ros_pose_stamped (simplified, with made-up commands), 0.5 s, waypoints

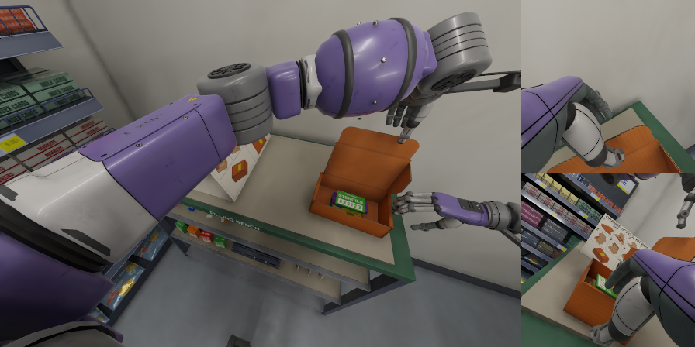R 491 -270 958, 3 53 -85, 7 84 53, 60, tips 15 9 124, 21 84 125, 4 85 125, -12 85 122. L 594 -171 1158, 12 -18 -98, -99 8 -13, 48, tips 15 -15 124, 21 -77 125, 4 -79 125, -12 -79 122. Base. Head 20 46. Camera 124 28 1391, 65 24 -72, 34 -94 0
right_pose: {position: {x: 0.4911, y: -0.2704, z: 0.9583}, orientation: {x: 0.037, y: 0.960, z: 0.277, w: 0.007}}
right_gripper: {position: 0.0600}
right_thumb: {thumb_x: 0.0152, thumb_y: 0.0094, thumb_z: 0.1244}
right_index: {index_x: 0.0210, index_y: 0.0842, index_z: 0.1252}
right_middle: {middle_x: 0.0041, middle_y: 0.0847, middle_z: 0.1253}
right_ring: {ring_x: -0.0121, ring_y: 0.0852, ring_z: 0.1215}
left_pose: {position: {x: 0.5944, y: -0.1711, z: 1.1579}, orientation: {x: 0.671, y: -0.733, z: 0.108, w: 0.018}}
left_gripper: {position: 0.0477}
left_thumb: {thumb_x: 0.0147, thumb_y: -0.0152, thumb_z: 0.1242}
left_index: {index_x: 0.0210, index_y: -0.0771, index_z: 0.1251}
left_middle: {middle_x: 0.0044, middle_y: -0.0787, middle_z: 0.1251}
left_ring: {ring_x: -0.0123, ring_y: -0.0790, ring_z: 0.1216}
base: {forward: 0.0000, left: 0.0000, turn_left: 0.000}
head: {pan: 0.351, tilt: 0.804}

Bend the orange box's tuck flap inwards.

right_pose: {position: {x: 0.4934, y: -0.2690, z: 0.9412}, orientation: {x: 0.037, y: 0.961, z: 0.276, w: 0.009}}
right_gripper: {position: 0.0603}
right_thumb: {thumb_x: 0.0153, thumb_y: 0.0091, thumb_z: 0.1244}
right_index: {index_x: 0.0210, index_y: 0.0839, index_z: 0.1252}
right_middle: {middle_x: 0.0040, middle_y: 0.0847, middle_z: 0.1253}
right_ring: {ring_x: -0.0121, ring_y: 0.0851, ring_z: 0.1215}
left_pose: {position: {x: 0.5937, y: -0.1713, z: 1.1273}, orientation: {x: 0.671, y: -0.733, z: 0.108, w: 0.017}}
left_gripper: {position: 0.0318}
left_thumb: {thumb_x: 0.0148, thumb_y: -0.0222, thumb_z: 0.1242}
left_index: {index_x: 0.0210, index_y: -0.0717, index_z: 0.1261}
left_middle: {middle_x: 0.0034, middle_y: -0.0699, middle_z: 0.1251}
left_ring: {ring_x: -0.0122, ring_y: -0.0692, ring_z: 0.1216}
base: {forward: 0.0000, left: 0.0001, turn_left: 0.000}
